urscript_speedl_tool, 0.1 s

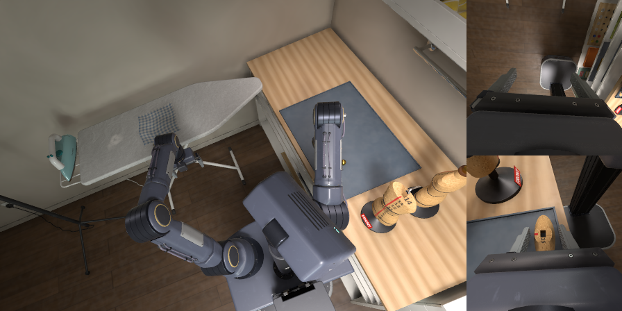R 243 1232 430, 19 64 -74, -97 0 -25, 57. L -374 959 452, 0 100 0, 94 0 33, 110. Base. Camera 1260, -17 87 46, 98 19 0

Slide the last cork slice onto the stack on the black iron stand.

speedl(in_tool([0.000, 0.000, 0.000, 0.00, 0.00, 0.00]), a=5) # right
rq_move(162) # right
speedl(in_tool([0.000, 0.000, 0.000, 0.00, 0.00, 0.00]), a=5) # left
rq_move(0) # left
set_base([0.000, 0.000, 0.00])
